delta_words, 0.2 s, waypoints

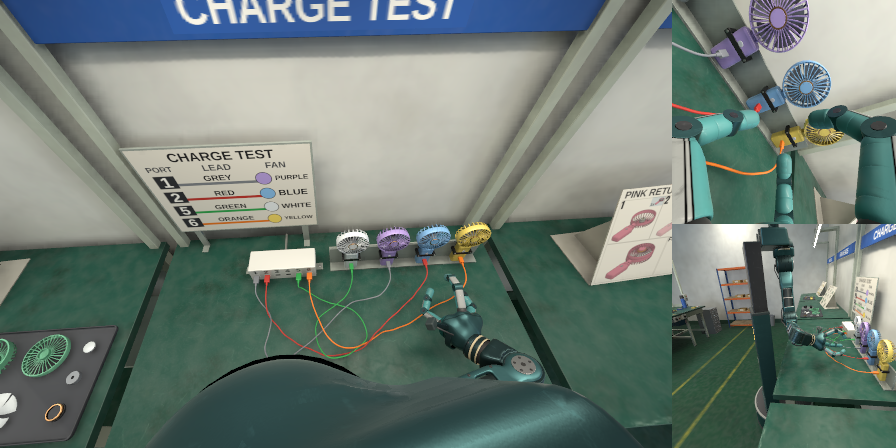R 284 651 308, -5 14 99, 82 -56 12, 59, tips 0 -38 144, 33 19 144, -33 19 144. Base. Head -28 52. Camera 764, 0 78 62, 100 0 0

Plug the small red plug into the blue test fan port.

done
